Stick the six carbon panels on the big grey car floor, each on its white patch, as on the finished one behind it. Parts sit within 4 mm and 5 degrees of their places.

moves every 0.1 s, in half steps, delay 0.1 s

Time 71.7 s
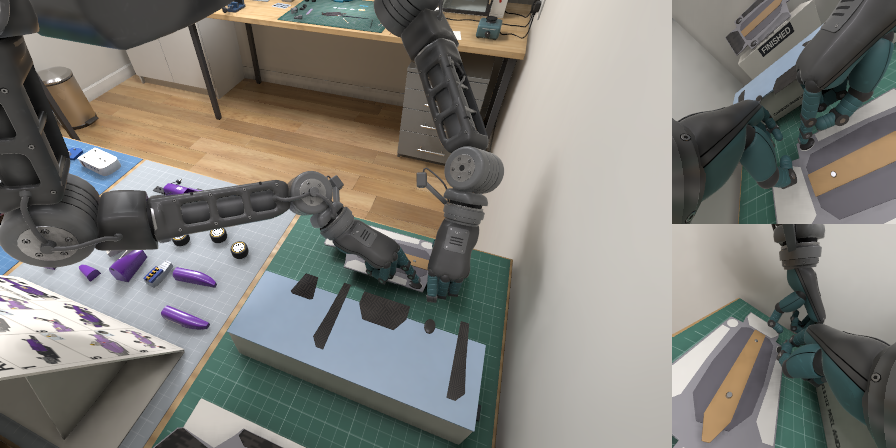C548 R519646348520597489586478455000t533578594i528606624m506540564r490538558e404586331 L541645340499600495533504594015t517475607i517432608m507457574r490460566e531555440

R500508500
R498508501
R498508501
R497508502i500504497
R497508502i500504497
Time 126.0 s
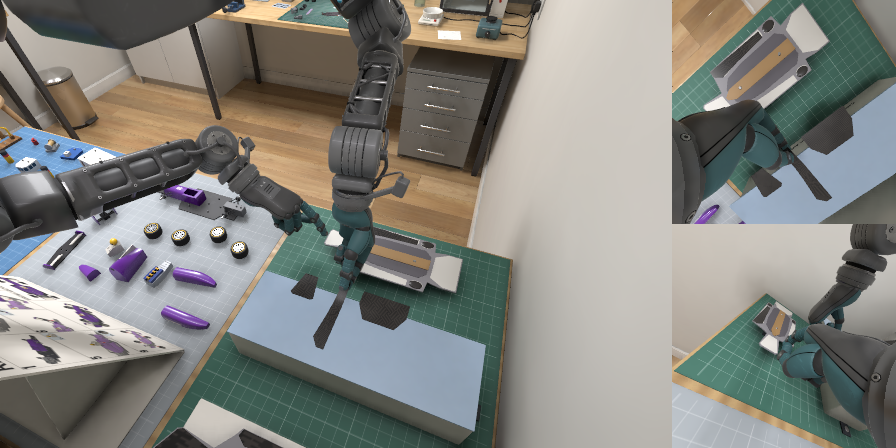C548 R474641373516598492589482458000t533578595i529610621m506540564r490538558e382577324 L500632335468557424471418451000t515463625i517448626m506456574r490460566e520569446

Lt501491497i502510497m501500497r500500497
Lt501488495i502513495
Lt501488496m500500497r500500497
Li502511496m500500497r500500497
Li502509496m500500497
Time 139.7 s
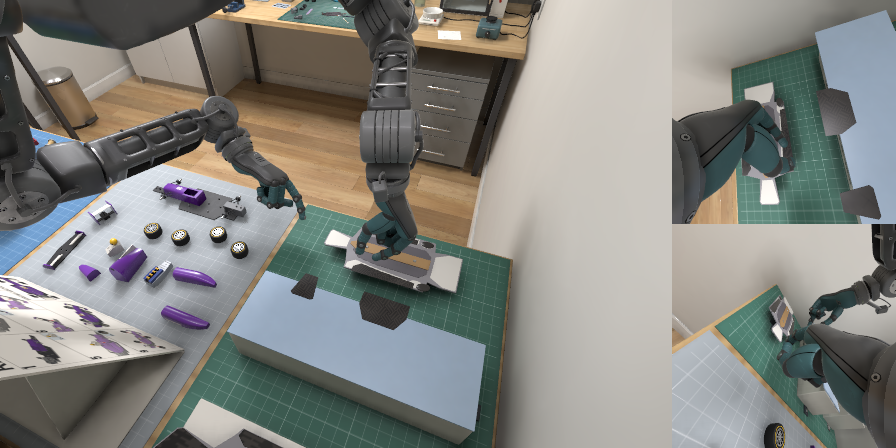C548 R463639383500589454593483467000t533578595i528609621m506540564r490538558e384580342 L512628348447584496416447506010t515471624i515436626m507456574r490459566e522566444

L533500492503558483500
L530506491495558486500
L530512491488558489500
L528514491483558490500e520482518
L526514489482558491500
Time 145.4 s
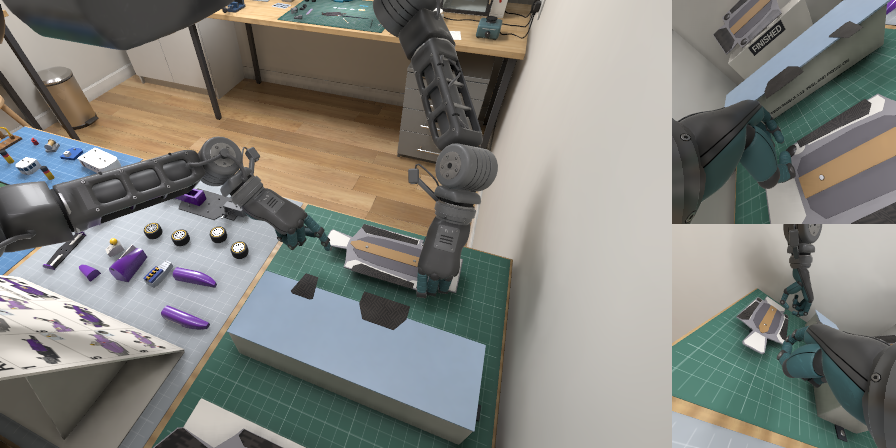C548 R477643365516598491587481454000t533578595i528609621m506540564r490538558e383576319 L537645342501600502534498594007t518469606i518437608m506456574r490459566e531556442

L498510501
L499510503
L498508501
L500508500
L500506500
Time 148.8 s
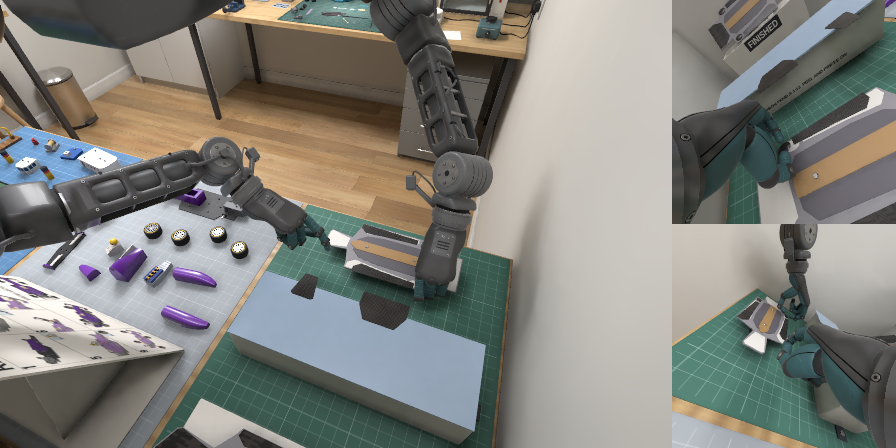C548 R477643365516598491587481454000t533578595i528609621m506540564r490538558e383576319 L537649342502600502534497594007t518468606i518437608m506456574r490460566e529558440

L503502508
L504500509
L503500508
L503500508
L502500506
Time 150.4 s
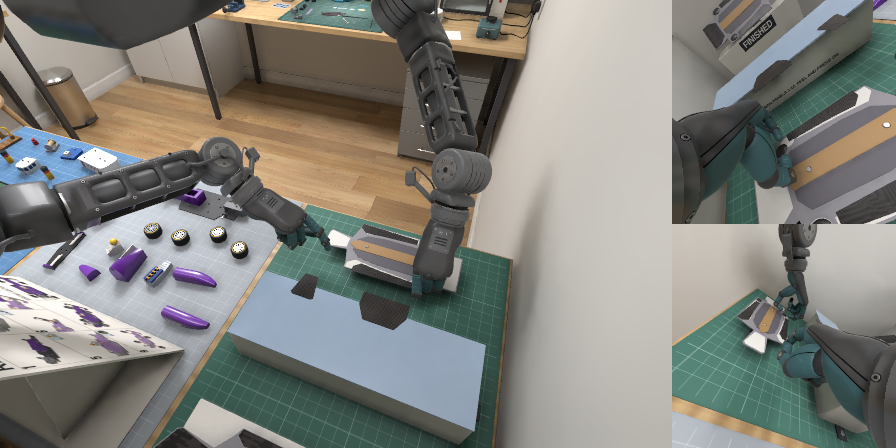C548 R477643365516598491587481454000t533578595i528609621m506540564r490538558e383576319 L536648345502600505537495593014t517473606i517432608m506456574r490460566e530557442

hold
L500502500
L500502500
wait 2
L501502504
L502502506
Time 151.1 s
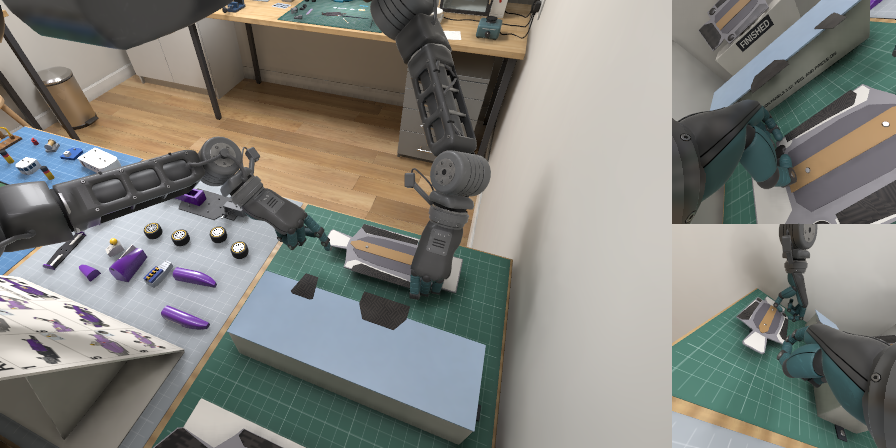C548 R477643365516598491587481454000t533578595i528609621m506540564r490538558e383576319 L536649345503600505538494592014t517473606i517432608m506456574r490460566e530557441

L502502506
L498504504
L495504503
L493504505i500501501
L491504504
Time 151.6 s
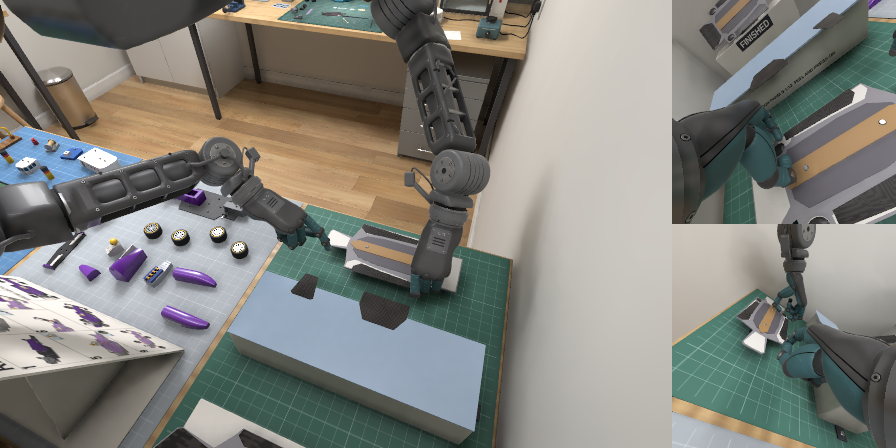C548 R477643365517598491587481454000t533578595i528609621m506540564r490538558e383576319 L536649346503600505538495593014t517473606i517432607m506456574r490460566e530558443

L491504504
L493504505
L492504506i500499501
hold
hold
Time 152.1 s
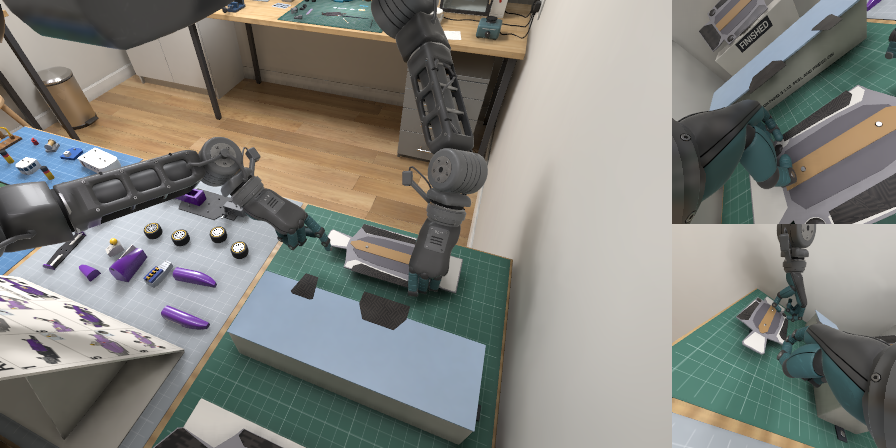C548 R477643365517598491587481454000t533578595i528609621m506540564r490538558e383576319 L535649346503600504537495593014t517473606i517433608m506456574r490460566e530558443

hold
L489506502
L486506505
L485506506
L483506507
L480506506
L478508507i500501499
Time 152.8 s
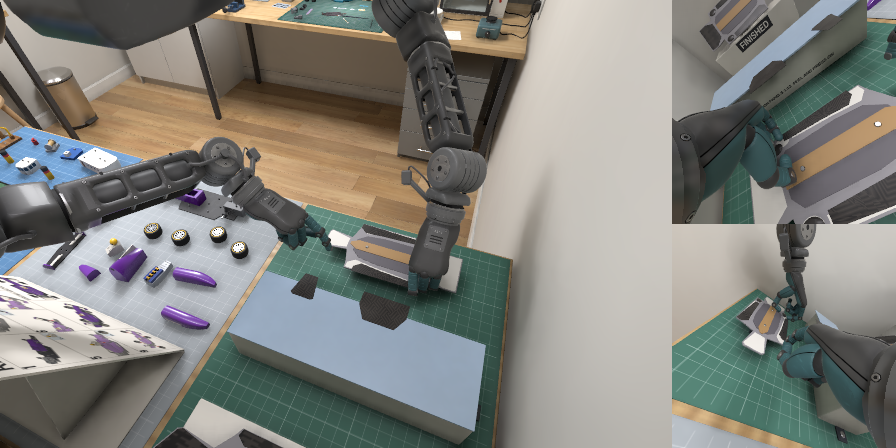C548 R477642365517598491587481454000t533578595i528609621m506540564r490538558e383576319 L535649347503600504537495593014t517473606i517432608m506456574r490460566e530558444

L478508507
L476508507
L474508508
L472508509e503496501
Li501503498e503496501
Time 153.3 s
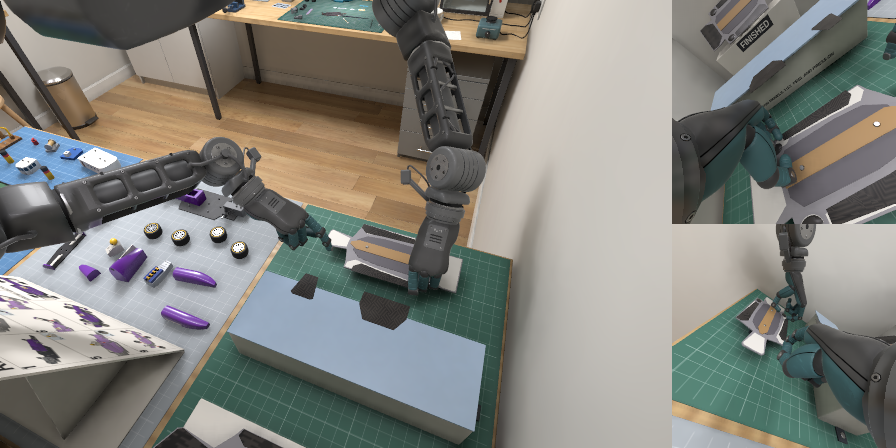C548 R477642365517598491587481454000t533578595i528609621m506540564r490538558e383576319 L535649347504600504536495593015t517473606i517430609m506456574r490460566e531557445

Li501504498
Li501505498
Li501505498
L473508506i501506497
L476508504
L482508502i501506497
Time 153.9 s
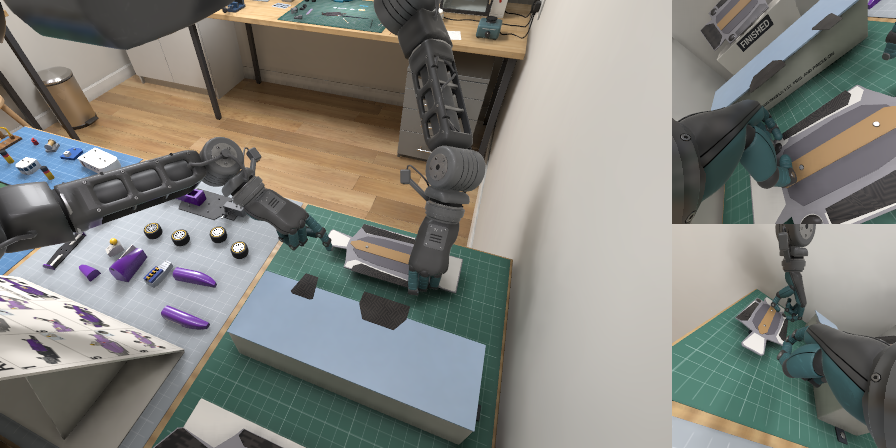C548 R477642365517598491587481454000t533578595i528609621m506540564r490538558e383576319 L535649347504600504536495593015t517474606i517430608m506456574r490460566e531557445

L487506499i501506497
L493504500
L497502499i501505498
L500500500
L501494497i500502500
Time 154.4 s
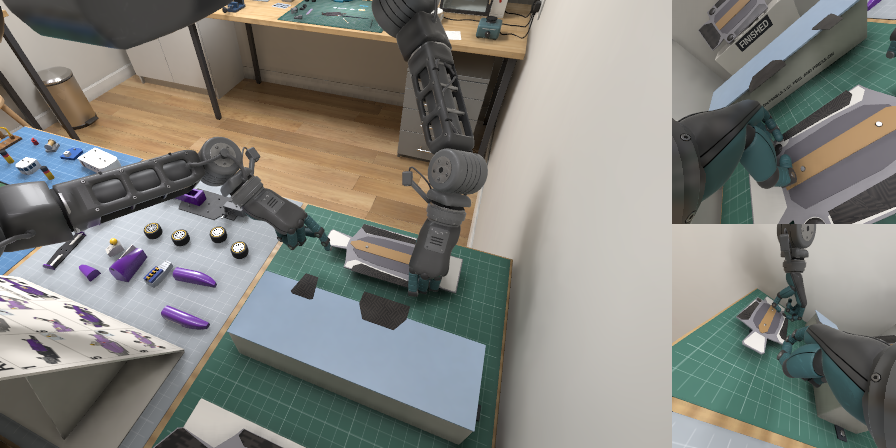C548 R477643365516598491587481454000t533578595i528609621m506540564r490538558e383576319 L535649347502600505537494593012t517473606i518436606m506456574r490460566e530557443

L499488496i500499501
L484488499502498499500i499497502
L467492505504496499500i499496501
L457494508506498498500
L454496510506500498500
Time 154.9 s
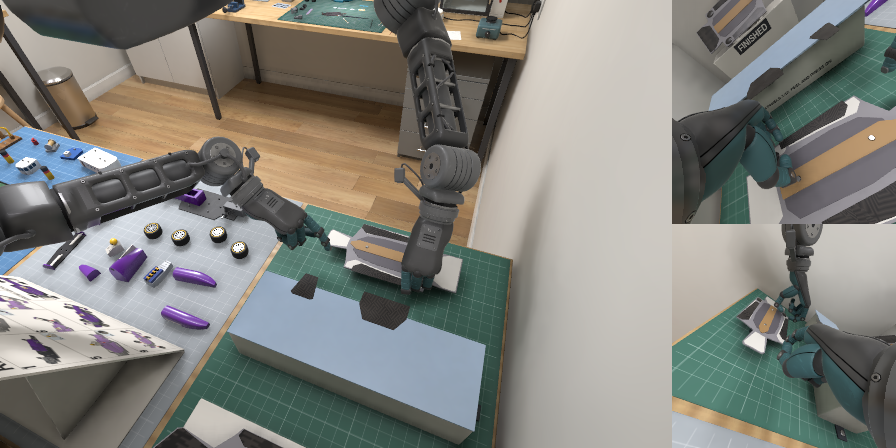C548 R477643365516598492587481454000t533578595i528609621m506540564r490538558e383576319 L531647347503600507536492593014t517473606i517433607m506456574r490460566e532556444

L454500510505500497500
L458504509505500497500
L467506505504500499500
L481508504
L491506501
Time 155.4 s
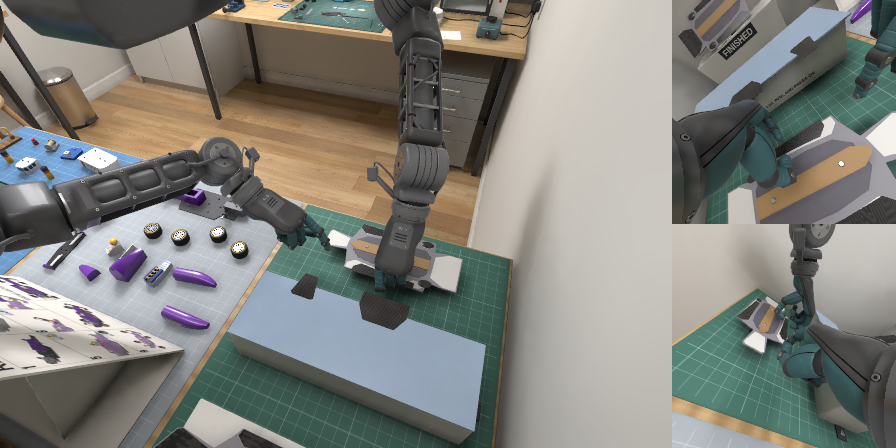C548 R477643365516598491587481454000t533578595i528609621m506540564r490538558e383576319 L520647349505599511536488593014t517473606i517432607m506456574r490460566e532556445

hold
L500500500
hold
hold
L500504500
L501506502e502496496
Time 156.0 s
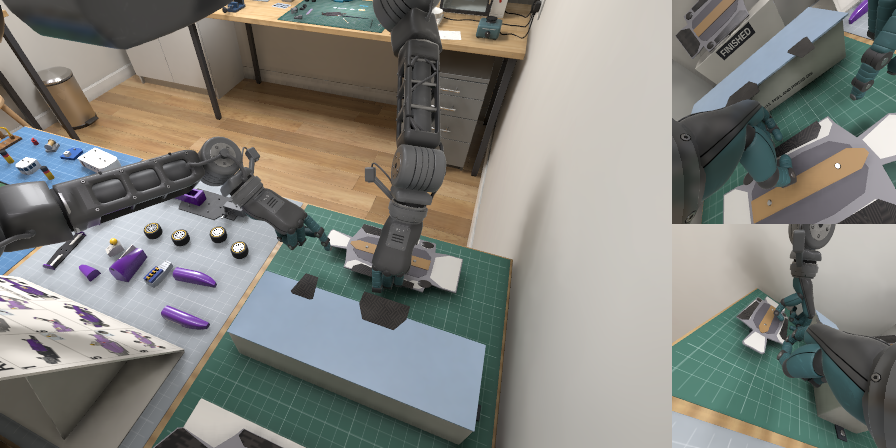C548 R477643365516598491587481454000t533578595i528609621m506540564r490538558e383576319 L519648349505599511536488592014t517473606i517432607m506456574r490460566e531556445

L499506503
L502504503
L502504506
L502500506
hold
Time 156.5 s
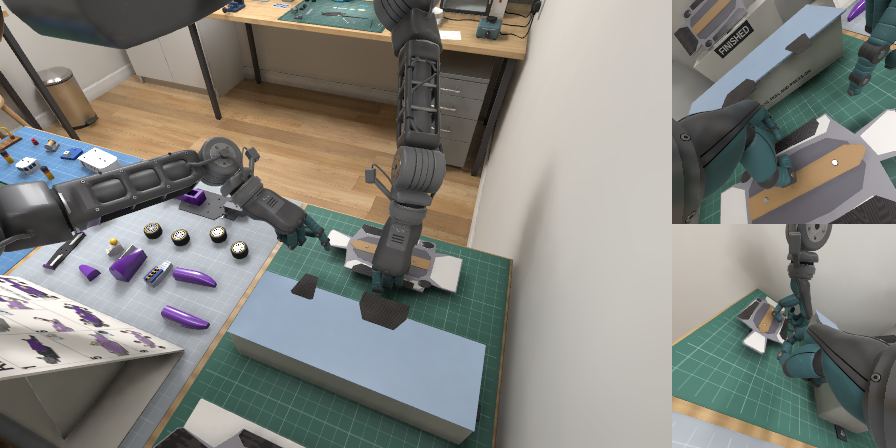C548 R477643365516598491587481454000t533578595i528609621m506540564r490538558e383576319 L520649350505599511536488592014t517473606i517432607m506456574r490460566e532556445

L502498503
L502498503i500502500
L502498503
L502496503
hold
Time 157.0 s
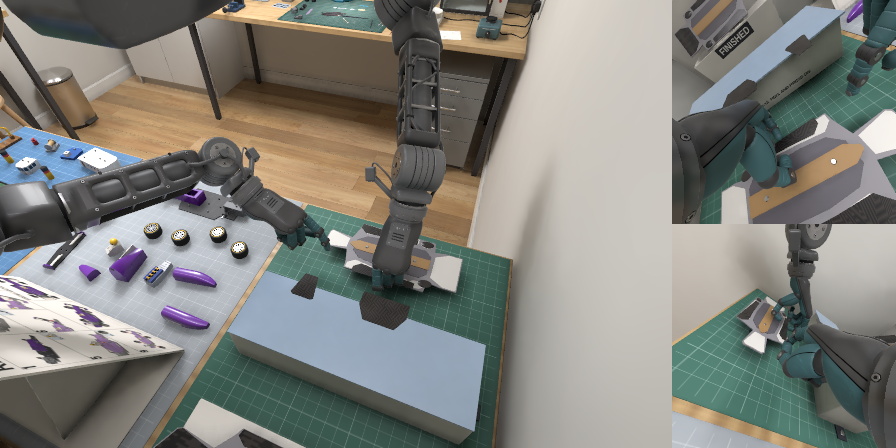C548 R477643365516598491587481454000t533578595i528609621m506540564r490538558e383576319 L520649350505599511536488592015t517474606i517430608m506456574r490460566e532556446

L502496503i501504499
Li501505498
Li501506498
hold
Li501507497
Li501507496
Li501508496
L502496503
Li501509495
L502494503i502509495
hold
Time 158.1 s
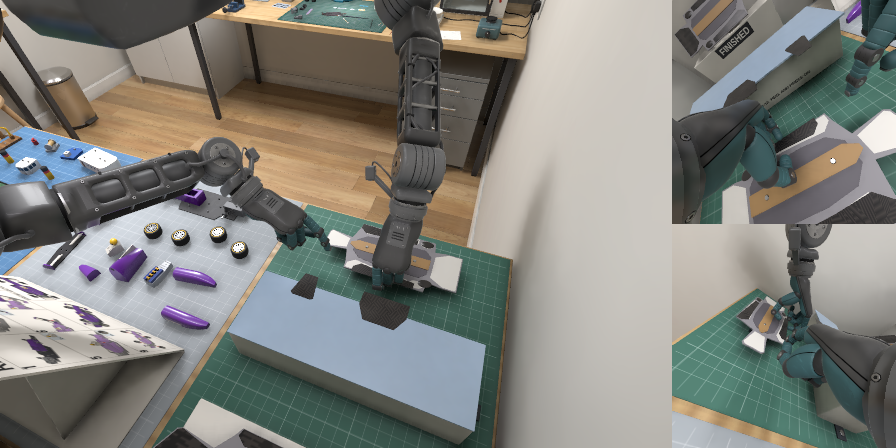C548 R477643365516598491587481454000t533578595i528609621m506540564r490538558e383576319 L520648351505599512536487592016t517474606i517430609m506456574r490460566e532556446

L502492503i502510494
L502492503
Li502511493
Li502512492
hold
Li502513491
Li503513491
L504490502i503514491
hold
Li503514490
L504488502i503514490
L502492503i500501499
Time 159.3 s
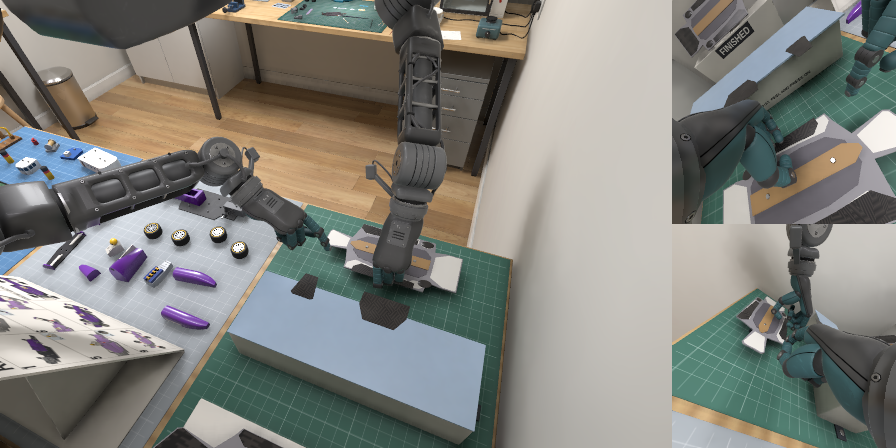C548 R477642365517598492587481454000t533578595i528609621m506540564r490538558e383576319 L520647351505599512536487592009t517473606i520443600m506456574r490460566e533555447

Li498493504
Li498492505
Li498493504
L501500497t500498500i499497504
L506498491502500499500i500500502m500500499
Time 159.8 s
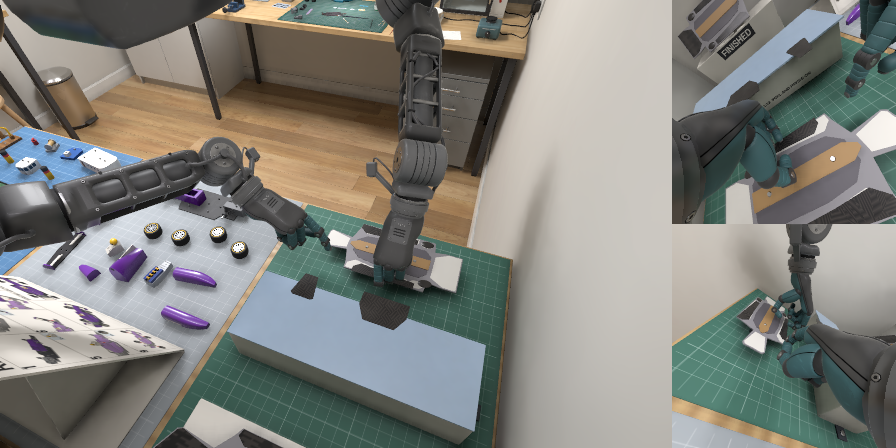C548 R477643365516598491587481454000t533578595i528609621m506540564r490538558e383576319 L520647351505599512536488592013t517473606i518434606m506456574r490460566e533555447

L510494483503500498500t501497500i500502501m499500500
L517496479503500498500
L522502480504500499500t501500500i500499500
L522504483t500499499i500502499m500500499
L520506486502500499500t500496499i501504499m501500497r500499498
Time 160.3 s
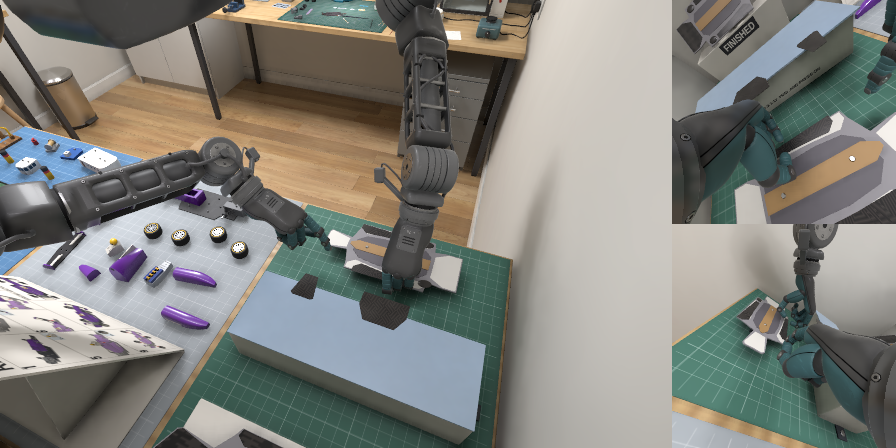C548 R477643365516598491587481454000t533578595i528609621m506540564r490538558e383576319 L524647347506599514536485592010t518471606i518435607m506456574r490460566e532555442

L513506494t500494498i501506498r500500497
L508506497t500501501i500499501m500500501r500500501
Li499498501r500500502
hold
Lm500500501
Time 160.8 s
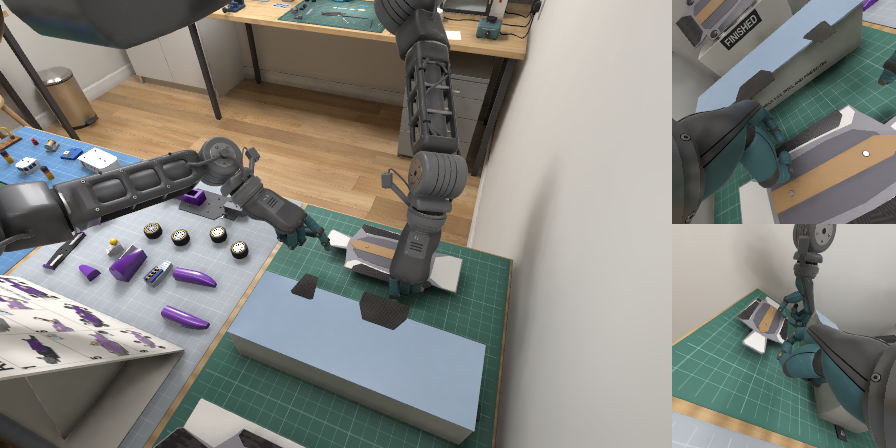C548 R477643365516598491587481454000t533578595i528609621m506540564r490538558e383576319 L527648346506599515536484592008t518469606i518436607m506457573r490460566e531555439

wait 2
L502504499
L503506498
L501506497
L500504500
L501502504
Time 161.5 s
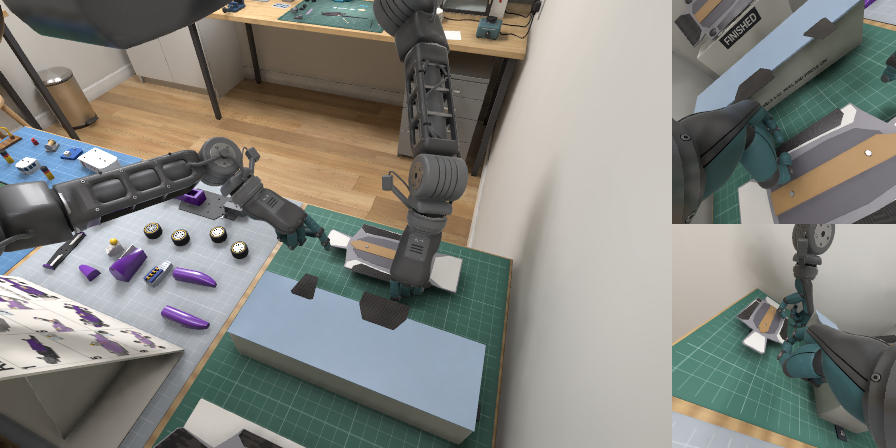C548 R477643365516598491587481454000t533578595i528609621m506540564r490538558e383576319 L527649345506599515536484592009t518470606i518436607m506457574r490460566e531555439

L503502505
L502500503
L501498502
L502496503
L501496502
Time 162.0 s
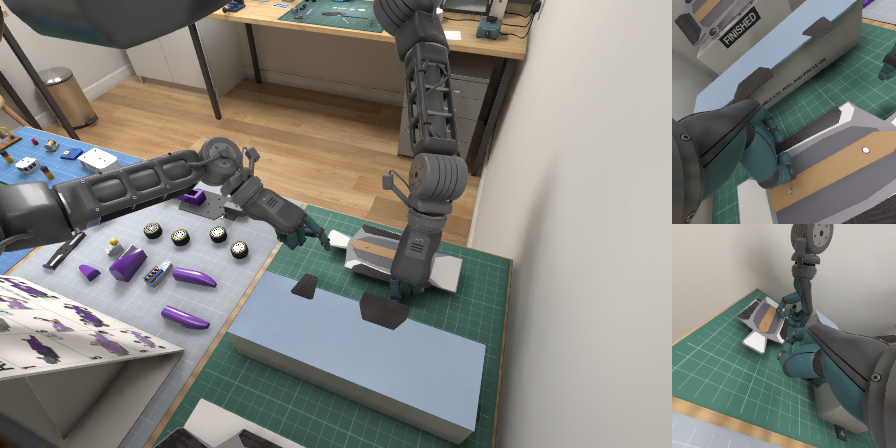C548 R477643365516598491587481454000t533578595i528609621m506540564r490538558e383576319 L527649346506599515536484592009t518470606i517435608m506457574r490460566e531555439

L501496502i500501500
L501496502
L501496502
L501496502i501503499
Li501503498
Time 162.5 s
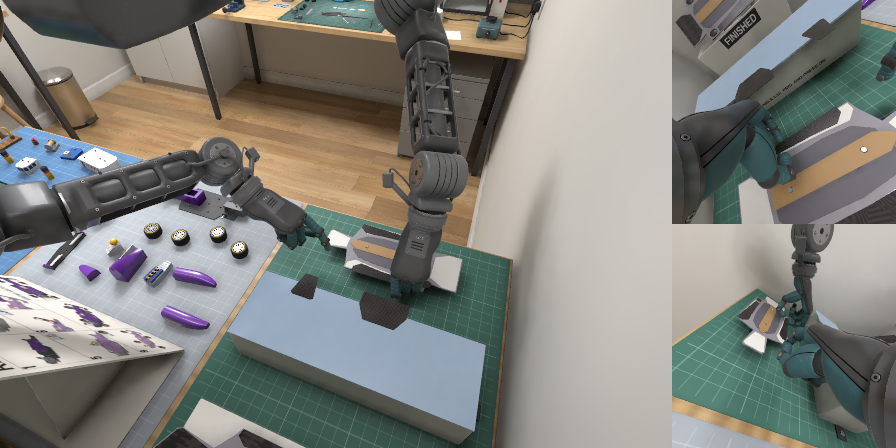C548 R477643365516598491587481454000t533578595i528609621m506540564r490538558e383576319 L528648346506599515536484592010t518471606i517434609m506457574r490460566e531555440

hold
Li500504498
L501500502i500504498
hold
L501498502i501504498
L502496503
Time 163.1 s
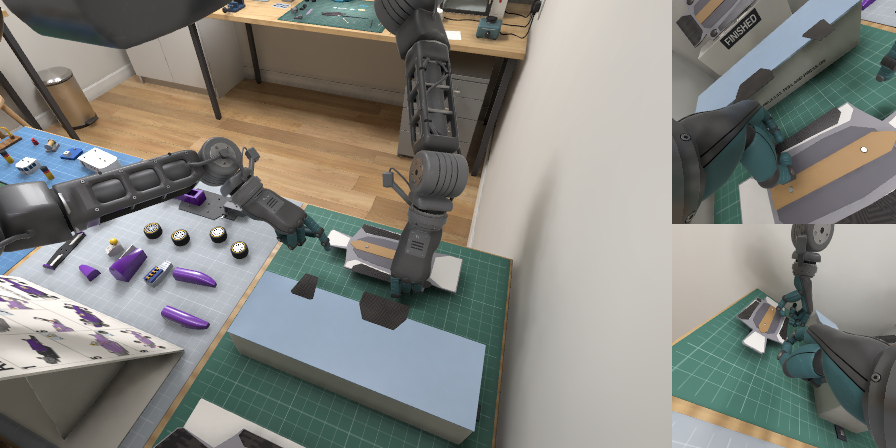C548 R477643365516598491587481454000t533578595i528609621m506540564r490538558e383576319 L528648346506599515536484592010t518471606i517435608m506457574r490460566e531555440

L502496503i501504497
L502496503
L502494503i501505497
L502494503i501506497
hold
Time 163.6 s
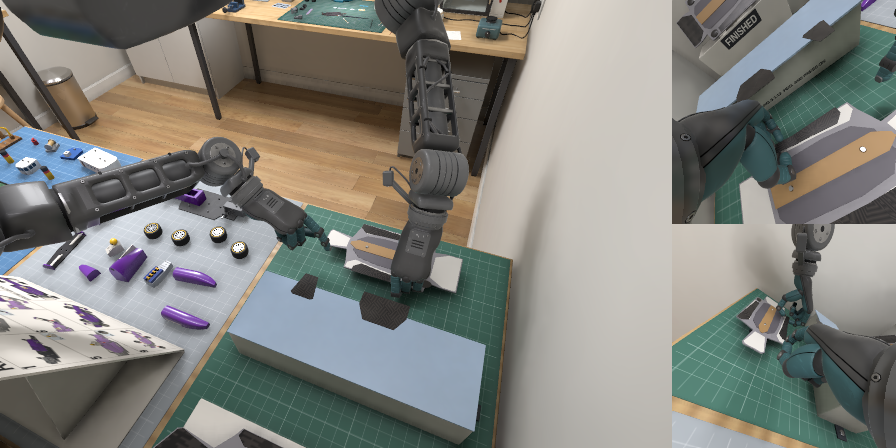C548 R477643365516598491587481454000t533578595i528609621m506540564r490538558e383576319 L528648347506599515536484592010t518470606i517434609m506457574r490460566e532555440

Li501507496
hold
Li502508495
L501496502499500498500
L501496502494500487500i502509495
L499496503489500476500
L498498504484500472500i501509495
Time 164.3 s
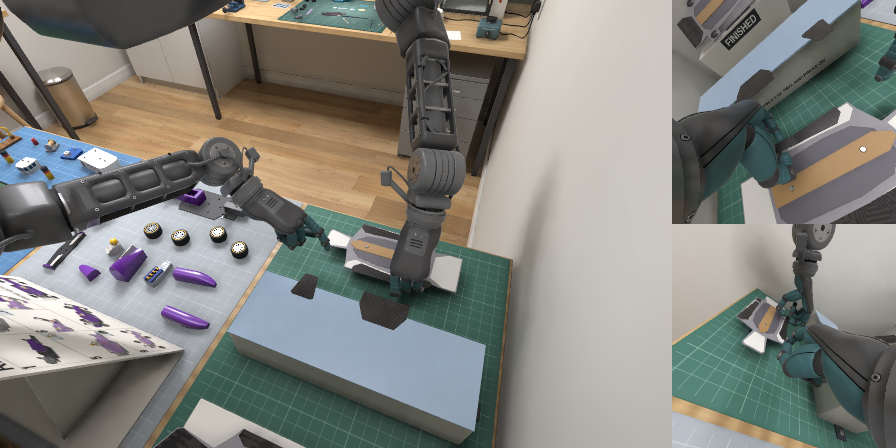C548 R477643365516598491587481454000t533578595i528609621m506540564r490538558e383576319 L528647347510599514535484592010t518471606i518434609m506457574r490460566e532555441

L498498504481502472500
L499498506479502473500i501508495
L499500506479502476500e487522541
L502500506485502486500
L502498506494502495500
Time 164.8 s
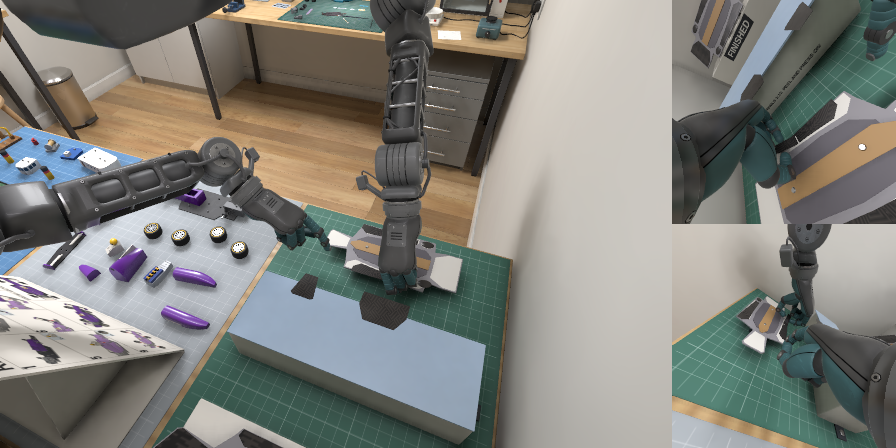C548 R477643365516598491587482454000t533578595i528609621m506540564r490538558e383576319 L527647346534594497533491594009t518470606i518436607m506457574r490460566e530559450

hold
L503500505
L503500505498502501500
L503500505490504500500
L505502507483506500500i501506497
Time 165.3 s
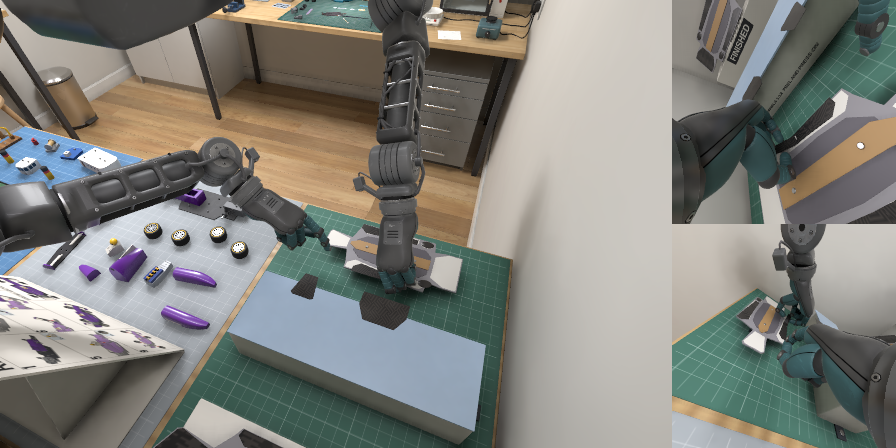C548 R477643365516598491587481454000t533578595i528609621m506540564r490538558e383576319 L527647346536593494534493594009t518470606i518437607m506457574r490460566e530559451

L505502507477510501500
L505502507475510503500
L503502508484506501500i501505498
L503500505
hold
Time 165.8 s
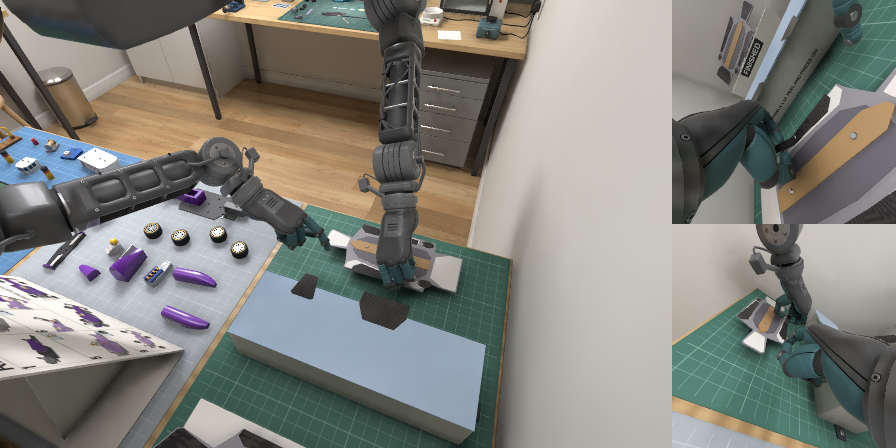C548 R477643365516598491587481454000t533578595i528609621m506540564r490538558e383576319 L527647346535590475540510591009t518470606i518437607m506457574r490460566e528561458

Li500505498
L503502505497502499500
L503502505491504501500
L503504505486506505500i500504498
L506504505482508505500
L503504505482508505500i500502499
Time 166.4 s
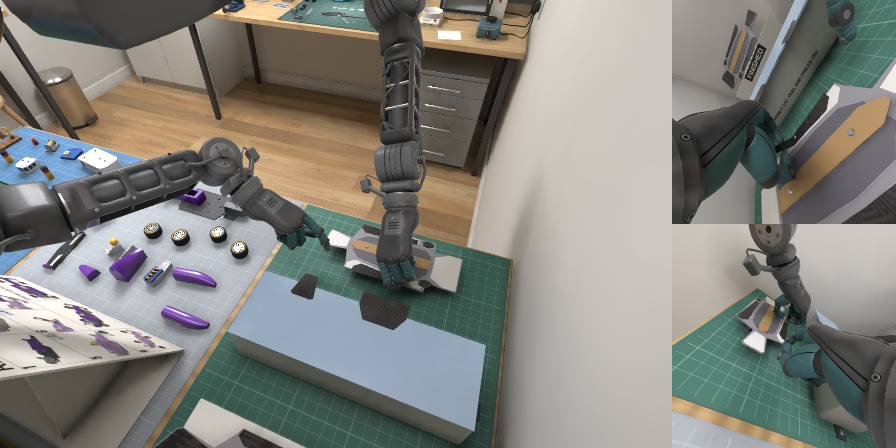C548 R477643365516598491587481454000t533578595i528609621m506540564r490538558e383576319 L528647346533589469542516589008t518470606i518438607m506457574r490460566e528561459

L502504503489506502500
Li500501500
hold
Li499500500
hold
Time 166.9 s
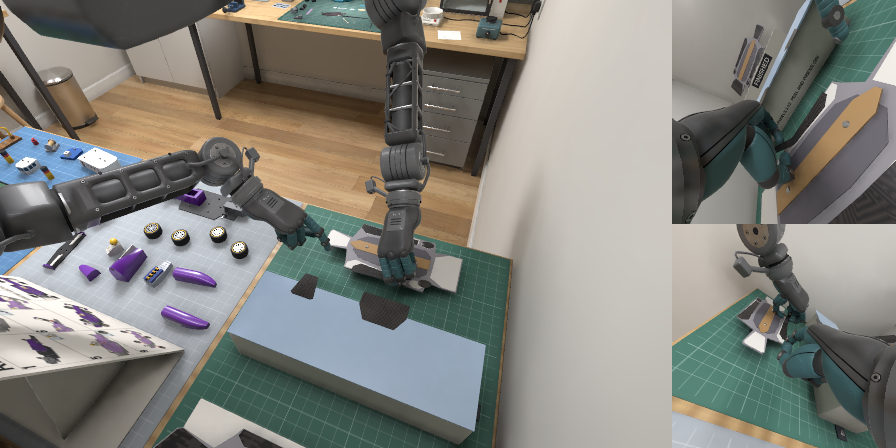C548 R477643365516598491587481454000t533578595i528609621m506540564r490538558e383576319 L528647346530587460545524586008t517470606i518438607m506457574r490460566e528560460

Lt501495500i500500501
L503504501t500495500
L503502501i500500501
Lt501497500
Lt501498500
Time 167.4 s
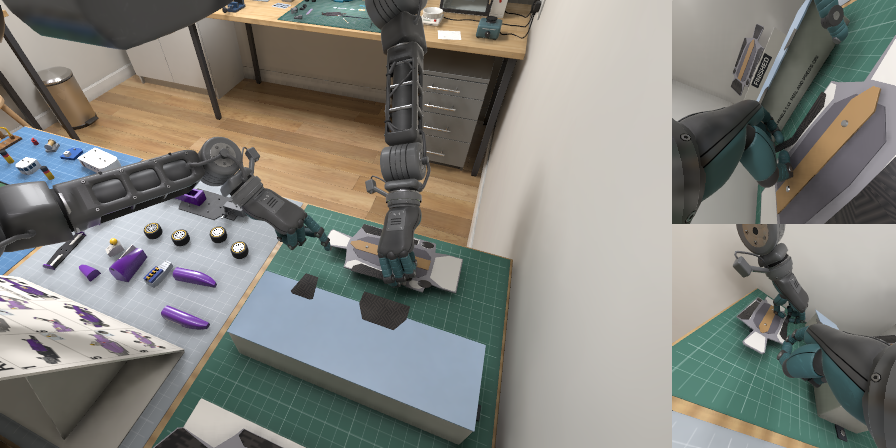C548 R477643365516598491587481454000t533578595i528609621m506540564r490538558e383576319 L528647346530587461546523586004t517466606i518437608m506457574r490460566e529560460

L503500501t501502500i500501499
Lt501501499i500503499m500500499r500500499
Lt501500499i501504498m500500497r500500497
hold
Lm500500497r500500497
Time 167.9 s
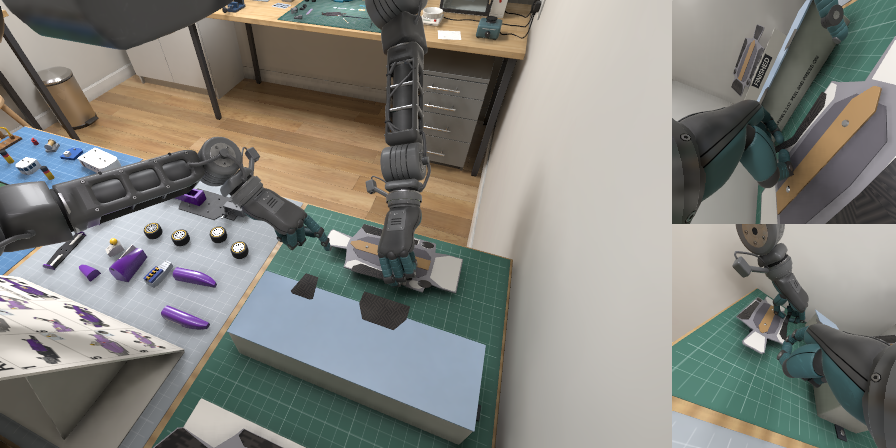C548 R477643365516598491587481454000t533578595i528609621m506540564r490538558e383576319 L528647346529587460546524586003t518466605i518438607m506457573r490460565e529560460

Li500503499m500500497r500500497
L501500502m500500497
Lm500500497r500500497
Lm500500497r500499497
Lm500500497
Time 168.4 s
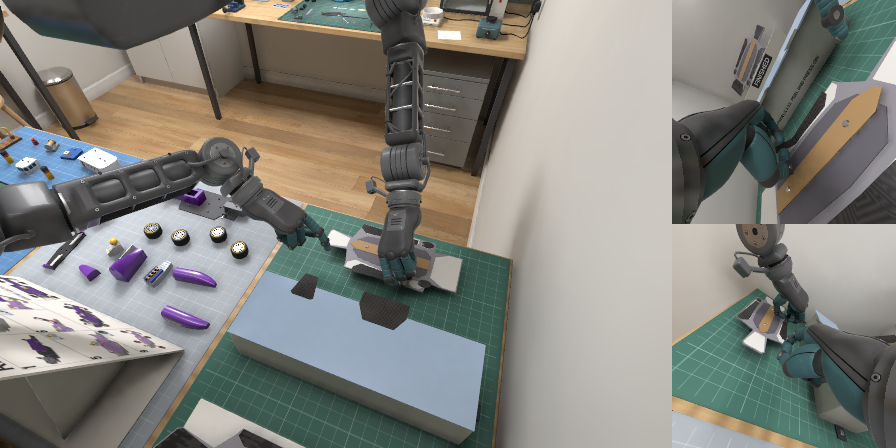C548 R477643365516598491587481454000t533578595i528609621m506540564r490538558e383576319 L528647346529587460546524586002t518465605i518439607m506457567r490459559e529560460

Lm500499498r500499498
Lm500499498r500499499
Lr500499499
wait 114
Lm500500501r500500501
L502498499m500500502r500501502
hold
Lm500500502
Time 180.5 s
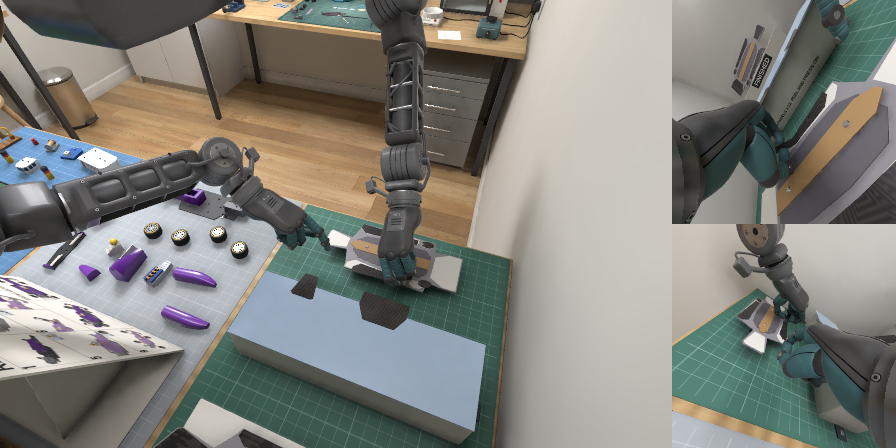C548 R477643365516598491587481454000t533578595i528609621m506540564r490538558e383576319 L528647345529587460546524586002t518465605i518439607m506456566r490458559e529560460

Lr500500501
hold
hold
L501498502505496497500
L501498502511494495500
L500498500514494495500
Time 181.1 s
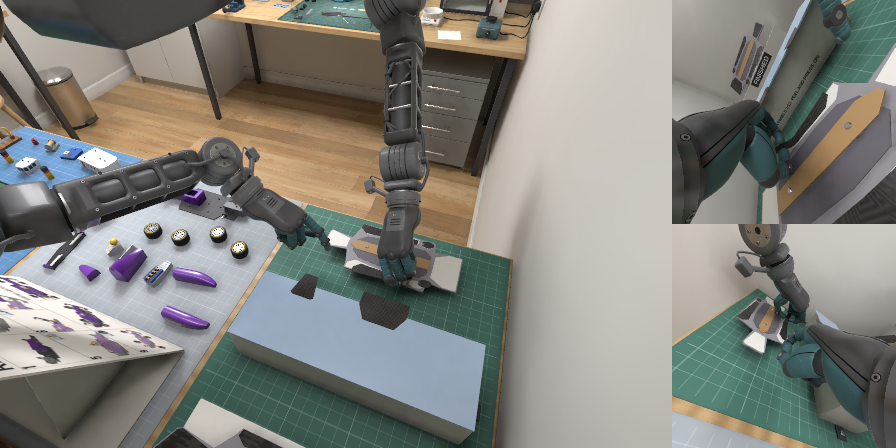C548 R477643365516598491587481454000t533578595i528609621m506540564r490538558e383576319 L528647346531587463544521587002t518465605i518439607m506456567r490458560e528561460

L502498499512494497500t500498500i501504499
L500498500508496497500
L501500502503498498500
hold
hold
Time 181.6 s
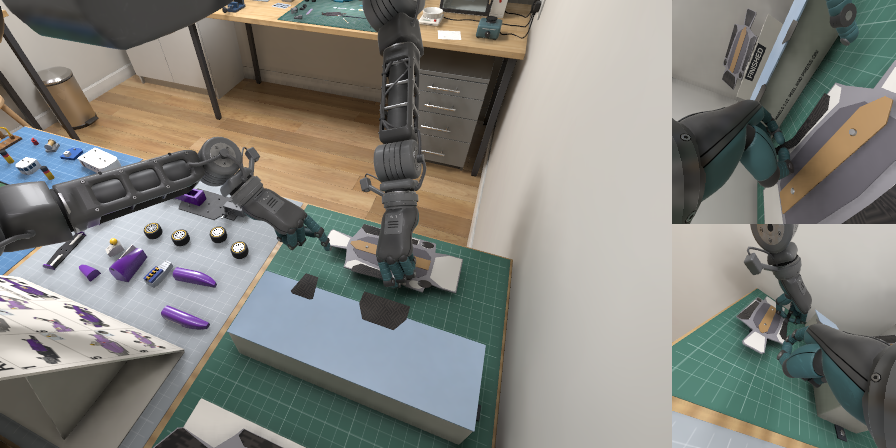C548 R477643365516598491587481454000t533578595i528609621m506540564r490538558e383576319 L528647346535589471542513590001t518464605i519440608m506456567r490458560e527562459

hold
Lm500501501
L501498502i500504498r500500501
L501494502
L501492502501500502500m500500501
L503490501502500503500
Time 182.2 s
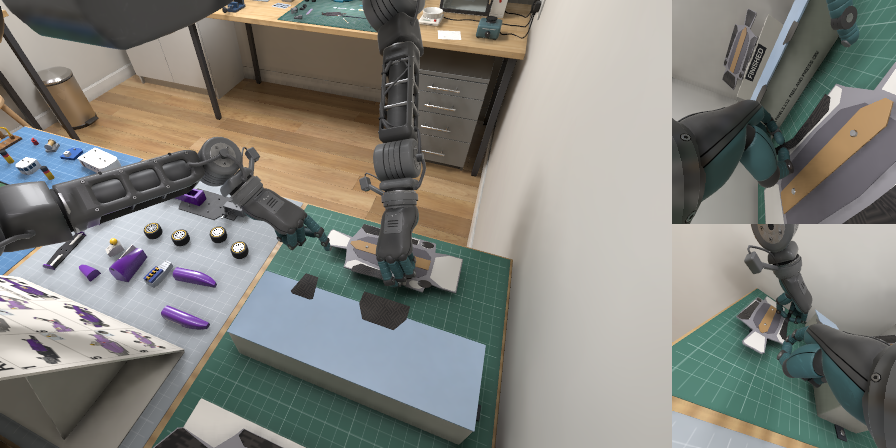C548 R477643365516598491587481454000t533578595i528609621m506540564r490538558e383576319 L527646346535589471542513590000t518464605i518440608m506457568r490458561e527562460

L503488501505498507500
L503486501507498510500
L503484501509500516500
L503484501509500520500
L503486501511500524500t500498499i501504498
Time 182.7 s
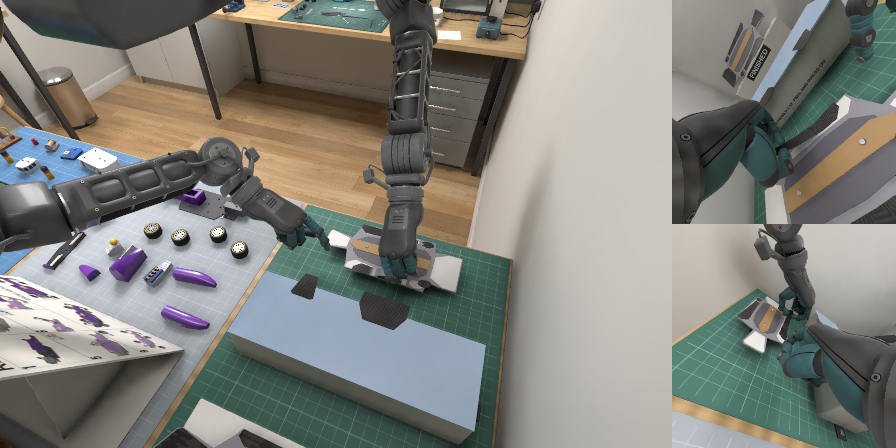C548 R477643365517598491587481454000t533578595i528609621m506540564r490538558e383576319 L527643346526594476540512591001t518464606i518440608m506456569r490458561e533555457

L498492501513500525500
L504494499
L504498502503498505500
hold
hold
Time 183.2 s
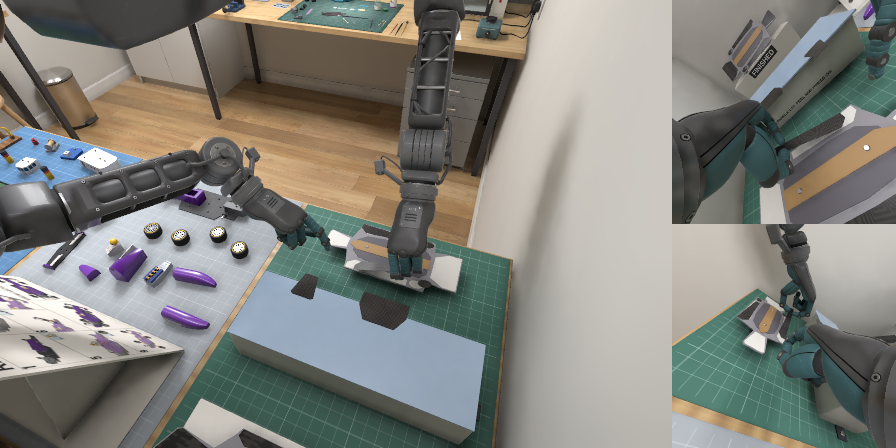C548 R477643365516598491587481454000t533578595i528609621m506540564r490538558e383576319 L527641347513598483538511592001t518465606i519441608m506456569r490458561e541541447

L499494498502502503500
L499492498505502504500
L499488498505500504500
L492492503508500504500
L488494503508502504500
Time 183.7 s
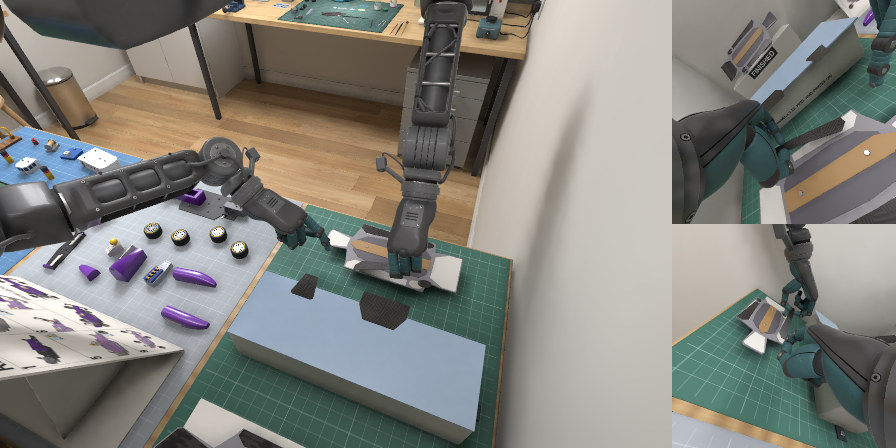C548 R477643365516598491587481454000t533578595i528609621m506540564r490538558e383576319 L526639347510598486538509592001t518465606i519441608m506456569r490458561e543536443

L485498503507502500500
L483504504506502498500
L486510505
L492510498
L496512501502500499500
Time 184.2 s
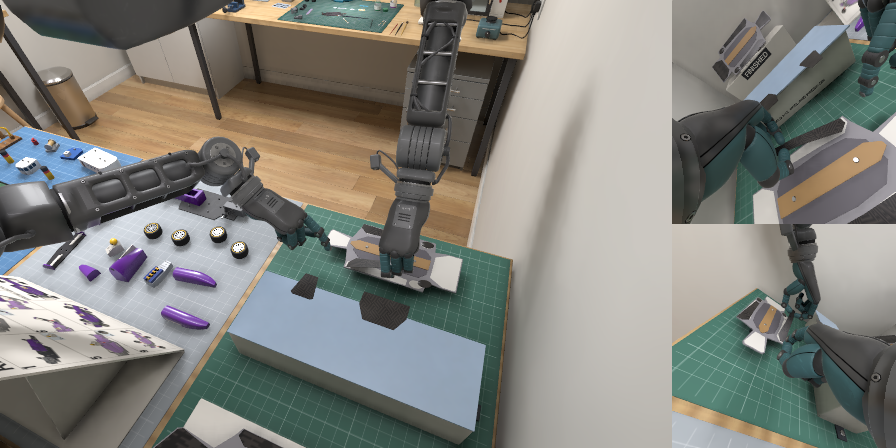C548 R477643365516598491587481454000t533578595i528609621m506540564r490538558e383576319 L523640347510599491539505592001t518465606i519441608m506456569r490458561e543536441

L500514500
L506514498499500498500
L506516498
L504516499
L502510499
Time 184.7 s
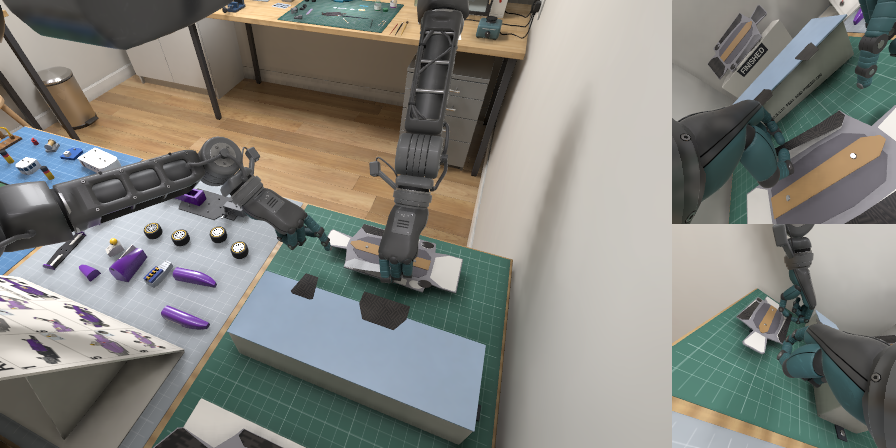C548 R477643365516598491587481454000t533578595i528609621m506540564r490538558e383576319 L524644347511599491539505592001t518465606i519441608m506456569r490458561e542537440

L500504500
hold
hold
R526504489 L502504499
R552510477499500498500 L503508501498500501500
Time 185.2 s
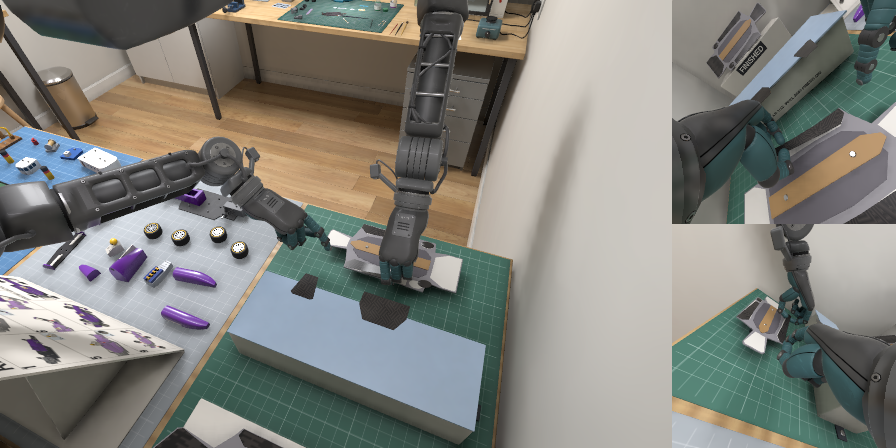C548 R477643365516598492587482454000t533578595i528609621m506540564r490538558e383576319 L524645347511599490539505592001t518465606i519441608m506456569r490458561e541538439

R571510469 L503510501
R571512469499500498500e547520494 L501510502501500502500
R570510471e547518494 L497508499502502503500
R561510473499500498500e542514498 L502506499
R541510482 L504504499
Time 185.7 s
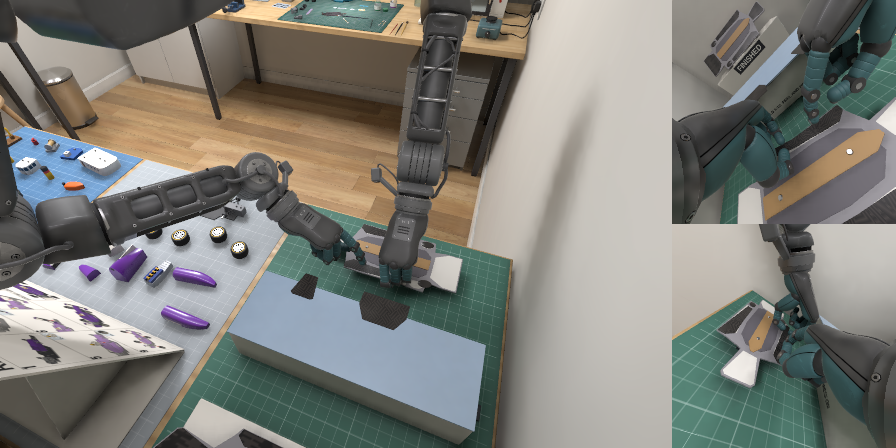C548 R495646357518598490587480454000t533578595i528609621m506540564r490538558e393581319 L524647347509599490540505591001t518465606i519441608m506456569r490458561e541535434

R520512494
R508512497
R505512497
R502510499 L500500500
R498508501
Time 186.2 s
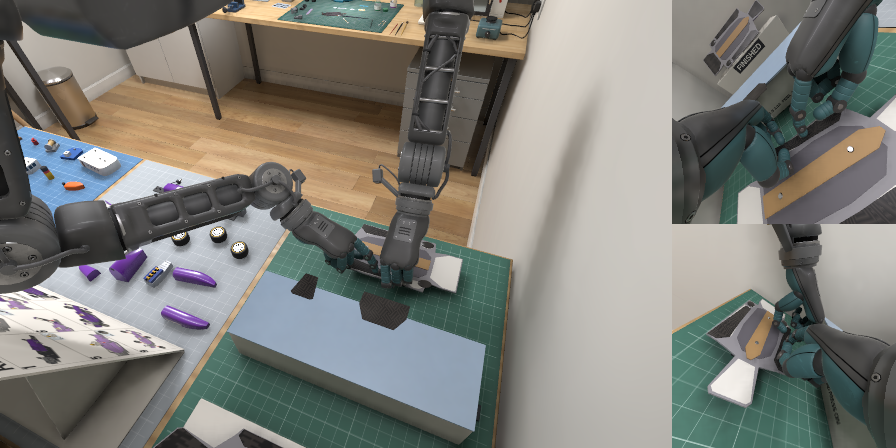C548 R500649356518598490587479455000t533578595i528610621m506540564r490538558e398582319 L524648347509599491540505592001t518465606i519441608m506456569r490458561e541533431

R496510501i500499501 Lt501496498i500503499
R496510501i501498501
R496510501i501498501
R496512501
R496514501i500496502
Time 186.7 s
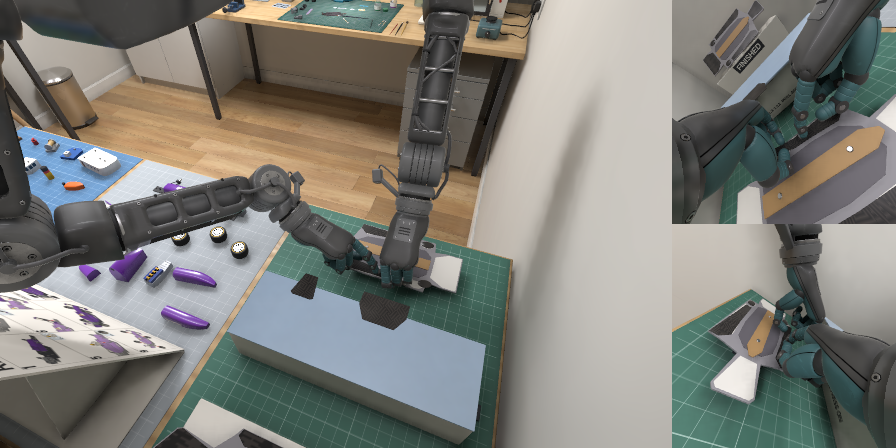C548 R499650356520598490586478455000t533578595i529612620m506540564r490538558e397582320 L524648347509599491540505592001t518465606i518441608m506456569r490458561e541533431

R496512501i500496502
R496512501
Ri500493503
Ri500492503
Ri500491504
Ri500490504 Lt500497498i500502499
Ri500490504 Lt500499500i500501500
